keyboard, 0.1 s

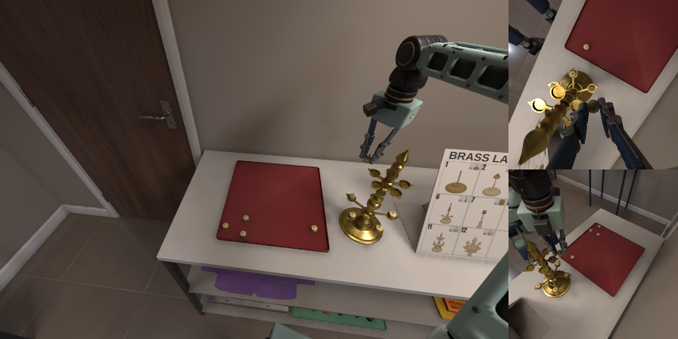R 350 424 499, 0 100 0, -60 0 80, 21. Camera 727, 0 70 71, 100 0 0

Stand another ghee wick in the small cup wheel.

> d16 r1 w3 e1 x1
